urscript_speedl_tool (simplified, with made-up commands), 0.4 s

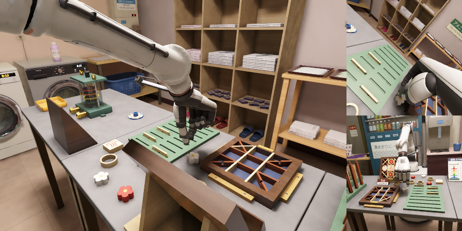R 46 342 597, -1 100 -1, 57 1 82, 1, tips 21 50 177, 22 83 178, 9 62 106, -14 57 94, -31 55 84. Base. Camera 416, -1 40 92, 100 2 0

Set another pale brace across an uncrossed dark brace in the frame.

speedl(in_tool([0.151, -0.102, 0.007, -0.04, 0.00, 0.49]), a=5)
rq_move(252)
set_thumb([0.000, 0.000, 0.000])
set_index([0.000, 0.000, 0.000])
set_middle([0.000, 0.000, 0.000])
set_ring([0.000, 0.000, 0.000])
set_little([0.000, 0.000, 0.000])
set_base([0.000, 0.000, 0.000])
